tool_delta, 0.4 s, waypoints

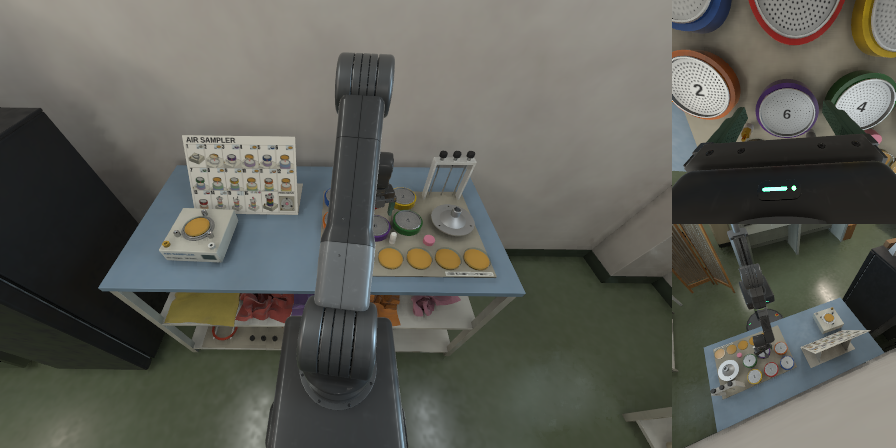R 141 738 682, 0 100 0, 98 0 18, 110. Base. Head 1 49. Camera 1571, 0 76 65, 100 0 0

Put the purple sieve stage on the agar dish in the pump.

R475503520500500500500 E499500
